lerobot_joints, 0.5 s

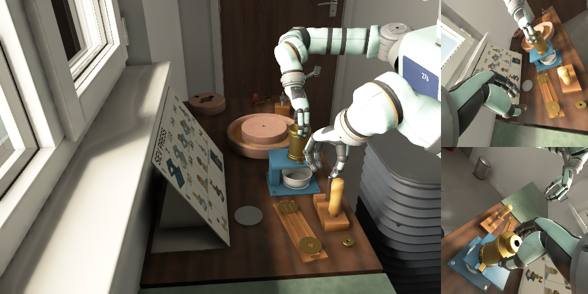R joints 93 42 -63 102 119 -73 8, 453 45 188, 0 -1 -100, -1 100 -1, 53, tips 12 7 105, 18 73 105, 3 72 105. L joints 41 90 -7 107 139 -89 3, 467 331 252, 0 0 -100, -58 82 0, 25, tips 13 -20 104, 18 -58 105, 3 -58 105. Torso joints 182. Base. Camera 668 903 661, 0 -86 -52, -100 3 -5
{"right_j1.pos": 93.4, "right_j2.pos": 42.3, "right_j3.pos": -63.1, "right_j4.pos": 102.5, "right_j5.pos": 118.5, "right_j6.pos": -72.9, "right_j7.pos": 7.9, "right_grip.pos": 66, "right_thumb_x.pos": 11.7, "right_thumb_y.pos": 6.7, "right_thumb_z.pos": 104.6, "right_index_x.pos": 17.7, "right_index_y.pos": 72.7, "right_index_z.pos": 105.5, "right_middle_x.pos": 3.0, "right_middle_y.pos": 71.9, "right_middle_z.pos": 105.2, "left_j1.pos": 41.2, "left_j2.pos": 90.3, "left_j3.pos": -6.9, "left_j4.pos": 107.1, "left_j5.pos": 139.3, "left_j6.pos": -89.4, "left_j7.pos": 2.7, "left_grip.pos": 31, "left_thumb_x.pos": 12.6, "left_thumb_y.pos": -20.5, "left_thumb_z.pos": 104.3, "left_index_x.pos": 17.7, "left_index_y.pos": -57.8, "left_index_z.pos": 105.2, "left_middle_x.pos": 3.0, "left_middle_y.pos": -58.3, "left_middle_z.pos": 105.1, "t1.pos": 182.2, "forward.pos": 0.0, "left.pos": 0.0, "turn_left.pos": 0.0}

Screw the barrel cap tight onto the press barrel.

{"right_j1.pos": 107.9, "right_j2.pos": 42.5, "right_j3.pos": -78.4, "right_j4.pos": 117.3, "right_j5.pos": 88.3, "right_j6.pos": -82.0, "right_j7.pos": 96.7, "right_grip.pos": 48, "right_thumb_x.pos": 14.4, "right_thumb_y.pos": 14.9, "right_thumb_z.pos": 104.4, "right_index_x.pos": 17.1, "right_index_y.pos": 64.9, "right_index_z.pos": 105.2, "right_middle_x.pos": 3.5, "right_middle_y.pos": 68.2, "right_middle_z.pos": 105.0, "left_j1.pos": 41.0, "left_j2.pos": 90.1, "left_j3.pos": -7.0, "left_j4.pos": 107.1, "left_j5.pos": 139.1, "left_j6.pos": -89.3, "left_j7.pos": 2.6, "left_grip.pos": 31, "left_thumb_x.pos": 12.9, "left_thumb_y.pos": -21.0, "left_thumb_z.pos": 104.0, "left_index_x.pos": 18.5, "left_index_y.pos": -58.3, "left_index_z.pos": 105.2, "left_middle_x.pos": 3.0, "left_middle_y.pos": -58.1, "left_middle_z.pos": 105.0, "t1.pos": 183.4, "forward.pos": 0.0, "left.pos": 0.0, "turn_left.pos": 0.0}
